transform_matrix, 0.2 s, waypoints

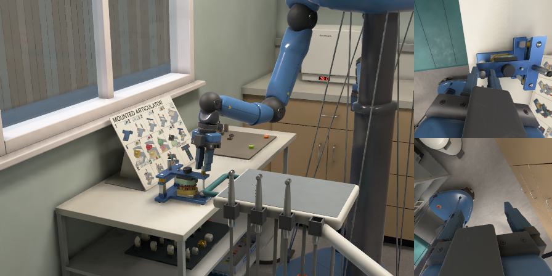R 319 -456 912, 0 0 -100, 0 -100 0, 94. L 26 711 930, -4 17 -99, 97 25 0, 26. Base. Camera -1419 1698 1563, 79 -55 -29, -57 -82 -1
right matrix: 1.000 0.000 0.000 0.319 0.000 -1.000 0.000 -0.456 0.000 0.000 -1.000 0.912; gripper: 0.094
left matrix: -0.250 0.967 -0.041 0.026 0.953 0.254 0.167 0.711 0.172 0.003 -0.985 0.930; gripper: 0.026
base: 0.000 0.000 0.000

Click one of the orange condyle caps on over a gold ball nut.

left matrix: -0.250 0.967 -0.041 0.027 0.953 0.254 0.168 0.712 0.173 0.003 -0.985 0.943
